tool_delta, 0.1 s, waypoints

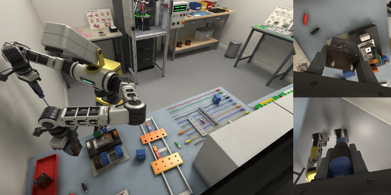R -596 509 587, 0 100 0, -90 0 43, 29. L -326 595 305, 1 100 0, 11 0 99, 50. Base. Camera 807, 0 69 72, 100 0 0

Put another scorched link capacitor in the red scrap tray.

R500500500500500498471 L620456500501501552490 B500500500
